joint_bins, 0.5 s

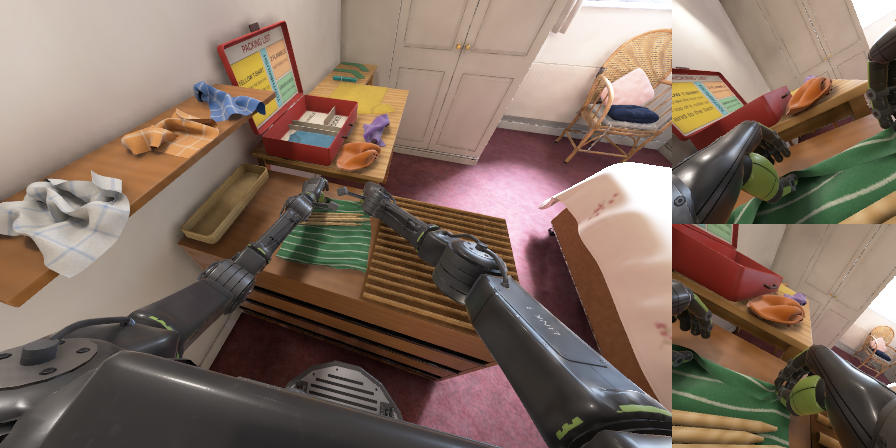R joints 63 -6 -81 32 16 -35 80, 706 39 723, 28 18 -94, 96 -10 27, 0, tips 15 45 122, 22 56 125, 4 54 124, -13 52 122, -28 53 110. L joints 38 13 -28 52 -9 -17 47, 725 193 718, 54 -13 -83, -84 -10 -53, 26, tips 15 -26 124, 21 -67 125, 4 -67 125, -12 -68 122, -28 -70 109. Torso joints 349. Base. Head 12 50. Camera 99 17 1313, 63 13 -77, 21 -98 0

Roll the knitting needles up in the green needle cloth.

128 128 128 128 128 128 128 0 128 128 128 128 128 128 128 128 128 128 128 128 128 128 128 129 127 128 126 128 129 128 68 128 128 128 128 128 128 128 128 128 128 128 128 128 128 128 128 128 128 128 128 128
